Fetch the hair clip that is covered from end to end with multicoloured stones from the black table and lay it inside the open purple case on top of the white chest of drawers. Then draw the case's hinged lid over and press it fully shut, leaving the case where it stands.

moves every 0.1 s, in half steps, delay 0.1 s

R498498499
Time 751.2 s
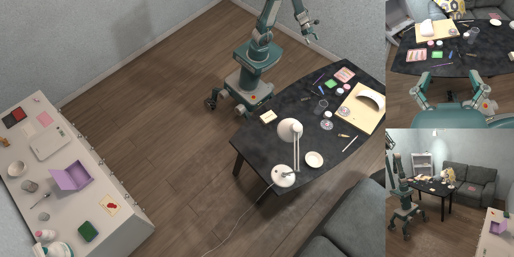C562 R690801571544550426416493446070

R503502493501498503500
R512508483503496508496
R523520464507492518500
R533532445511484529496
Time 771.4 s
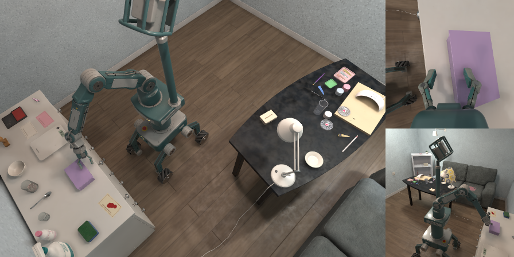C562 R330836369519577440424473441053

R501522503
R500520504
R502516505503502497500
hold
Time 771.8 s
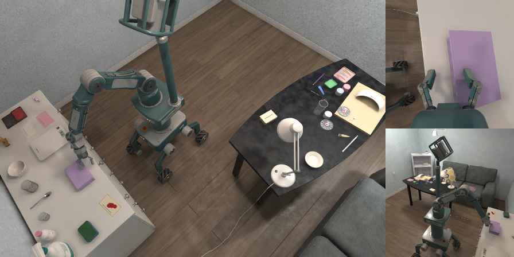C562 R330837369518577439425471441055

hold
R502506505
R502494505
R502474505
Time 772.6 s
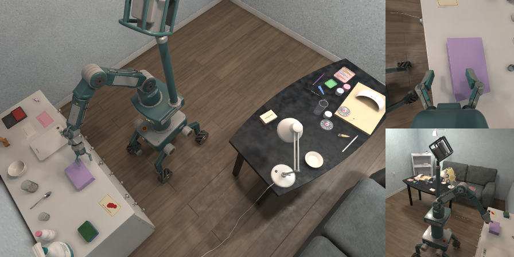C562 R332824372520577439424473441070

R533426550
R539440559502500501500
R542454563
R534468550502500501500
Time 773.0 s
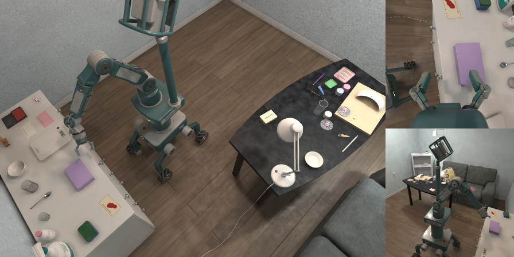C562 R340811384519577439424473441070

R522482534
R512492518502498501500
hold
hold
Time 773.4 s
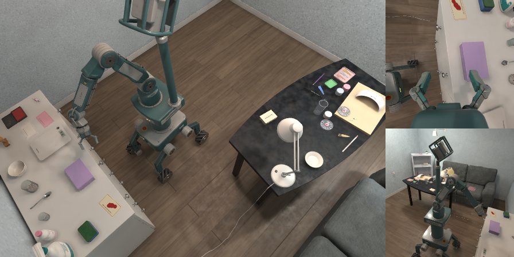C562 R343808388519578440424473441070

R501496503
hold
hold
hold
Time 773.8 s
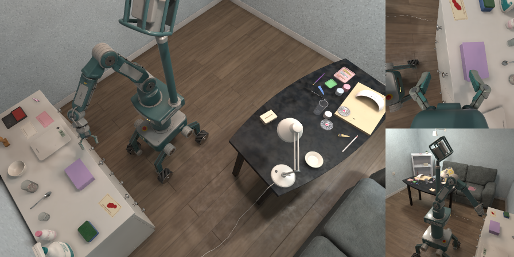C562 R343808388519578440424473440070

hold
hold
hold
hold
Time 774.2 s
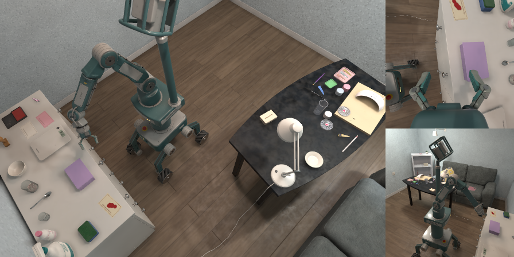C562 R343808388519578440424473440070

done
